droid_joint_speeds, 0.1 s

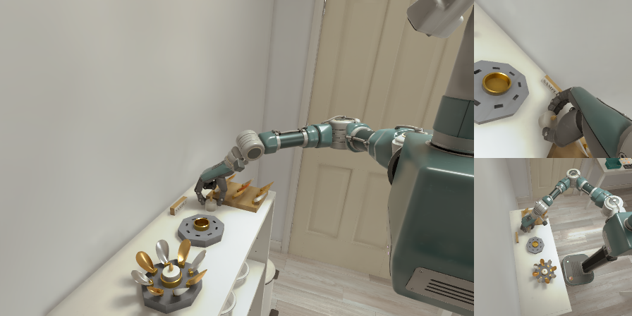R joints 74 62 -83 107 60 -52 35, 574 -206 30, 3 0 -100, 95 30 3, 34, tips 15 21 125, 24 71 125, 6 70 125, -10 40 66, -21 39 59. Torso joints 848. Camera 192 500 490, 37 -86 -36, -91 -41 6

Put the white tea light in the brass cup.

[0.00, 0.00, 0.00, 0.00, 0.00, 0.00, 0.00, 0.74, 0.000, 0.000, 0.000, 0.000, -0.012, 0.000, 0.000, -0.013, 0.000, 0.000, 0.000, 0.000, 0.000, 0.000, 0.000, 0.000]
